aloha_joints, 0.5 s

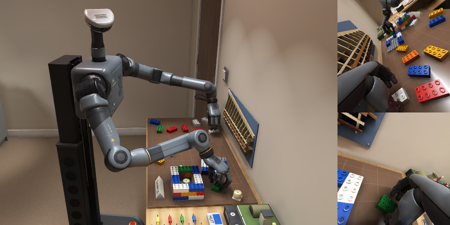R joints 23 32 -35 93 6 -77 66, 623 -233 43, -1 0 -100, 90 -43 -1, 42, tips 16 18 124, 26 76 125, 6 76 125, -13 40 66. L joints 41 55 -40 75 99 -66 -63, 619 285 66, 2 0 -100, -28 96 -1, 43, tips 16 -17 124, 26 -76 125, 6 -76 124, -13 -40 66. Torso joints 740. Base. Camera 477 -1283 825, -7 91 -40, 100 8 2
[0.711, 0.955, -0.695, 1.303, 1.732, -1.151, -1.100, 0.44, 0.016, -0.017, 0.124, 0.026, -0.076, 0.125, 0.006, -0.076, 0.124, -0.013, -0.040, 0.066, 0.399, 0.566, -0.611, 1.623, 0.110, -1.343, 1.153, 0.43, 0.016, 0.018, 0.124, 0.026, 0.076, 0.125, 0.006, 0.076, 0.125, -0.013, 0.040, 0.066, 0.740, 0.000, 0.000, 0.000]

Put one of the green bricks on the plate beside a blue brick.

[0.712, 0.953, -0.696, 1.299, 1.732, -1.152, -1.102, 0.44, 0.017, -0.017, 0.124, 0.026, -0.076, 0.125, 0.006, -0.076, 0.124, -0.013, -0.040, 0.066, 0.392, 0.554, -0.623, 1.590, 0.093, -1.309, 1.164, 0.15, 0.017, 0.026, 0.123, 0.026, 0.069, 0.125, 0.006, 0.070, 0.124, -0.013, 0.040, 0.065, 0.740, 0.000, 0.000, 0.000]
